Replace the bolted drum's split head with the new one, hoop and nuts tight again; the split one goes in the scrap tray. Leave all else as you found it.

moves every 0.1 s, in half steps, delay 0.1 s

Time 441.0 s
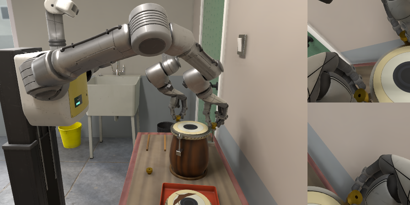C516 R561586475500600500595500530018t516534634i526570635m507567635r489543569e494493405 L525586499500600500416500445020t516466633i525431635m506430635r489456569e504505565

R496496502500534500500t504536483i497479492m499483491r500500497 L496498502500534500500t504463483i497521492m500521490r500500497
R496496504500570500500t504535483m500484492r500500497e507474578 L496498502500570500500t504463483r500500497
R496496504500598500500t503534485i496480493m500486493r500500497 L496498504500598500500t504464483r500500497
R499496506498608500500t503532486i496481493m500487494r500501497 L496498504498608500500t504464484i497519493m498521491r500499497
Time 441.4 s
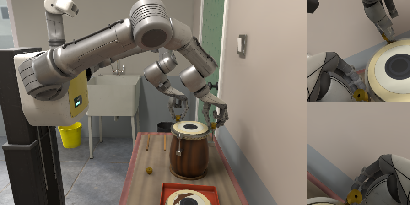C516 R561586475499600501599501484017t516534634i527569635m507566634r489543565e495488417 L525586499500600501401500488019t516466634i525432635m508430635r489456565e501503577

R499496506498590500500t503530487i496482494m499488494r500501497 L498496504498590500500t503466485i498518494m498520492r500499497
R498496504498548498500t503529488i496484494m499489495r500501497 L498496502498548498500t503467486i498517494m498519492r500499497
R500496500t502527489i496485495m499490496 Lt503469487i497516494m499518492
Rt502526490r500501498 L498498498500502500500t502471488i497514495m499517492r500499498
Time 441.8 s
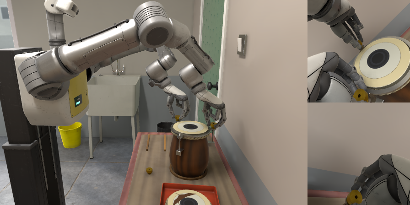C516 R561586476500600500584500446018t516533634i526569635m507566634r489545562e496489428 L525586499500600500404500528019t516466634i526433635m506430635r489455562e496503588

Rt502526490i498486495m500491496 Lt502473489i497513495m500516493
Rt502526490r500502499 Lt502473490r500498499
R500496502500516500500t502526490e503506522 L498498500500516500500t502474490e493496511
R500496502500548500500t502527490 L498498500500546500500t502474490
